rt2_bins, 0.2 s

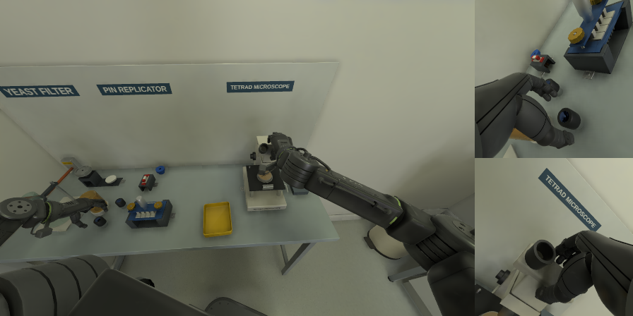R 577 52 276, 53 22 -82, 76 29 57, 48, tips 12 9 105, 17 70 106, 3 69 106, -10 70 102, -23 72 91. L 226 624 71, 0 -1 -100, -99 13 0, 60, tips 13 -5 105, 20 -76 105, 6 -79 105, -8 -33 56, -18 -33 50. Base. Camera 131 29 637, 69 23 -68, 32 -95 0

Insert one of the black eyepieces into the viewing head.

0 128 128 128 128 128 128 101 128 128 128 128 128 128 128 128 128 128 128 128 128 128 128 128 128 118 128 128 128 96 128 126 128 128 132 128 128 130 128 128 128 128 128 128 128 128 128 128
